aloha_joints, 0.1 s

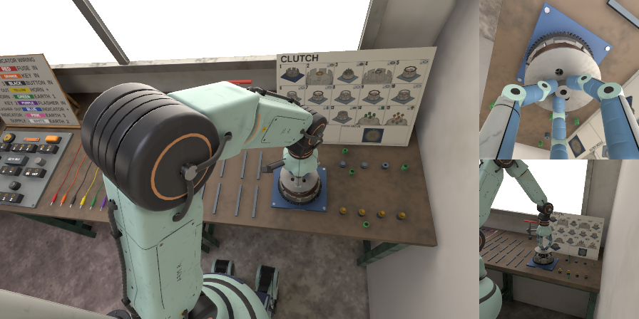R joints 31 15 118 9 39 -36, 340 -212 111, 1 0 -100, 100 -3 1, 16, tips 0 -11 146, 17 10 146, -15 8 146. Torso joints 236. Base. Camera 21 -212 810, 45 23 -87, 15 -97 -18
[0.542, 0.260, 2.060, 0.149, 0.678, -0.626, 0.11, 0.000, -0.011, 0.146, 0.017, 0.010, 0.146, -0.015, 0.008, 0.146, 0.236, 0.000, 0.000, 0.000]

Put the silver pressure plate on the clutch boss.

[0.544, 0.264, 2.060, 0.140, 0.672, -0.623, 0.01, 0.000, -0.005, 0.143, 0.006, 0.004, 0.141, -0.004, 0.004, 0.141, 0.236, 0.000, 0.000, 0.000]
